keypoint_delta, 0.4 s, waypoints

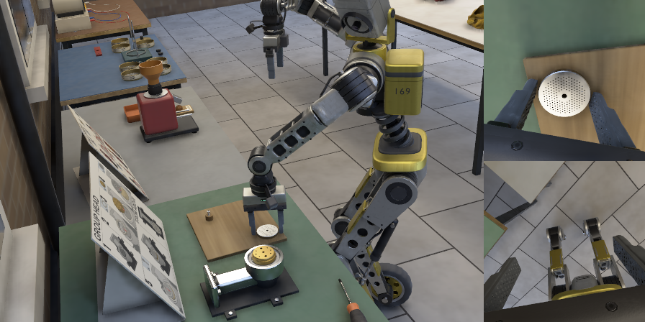R 59 579 1766, 0 100 0, 28 0 96, 110. L -13 846 1231, 0 100 0, -100 0 3, 62. Base. Camera 1709, -4 46 89, 100 10 0

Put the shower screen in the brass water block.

L500488500516500499483500500 B500500500
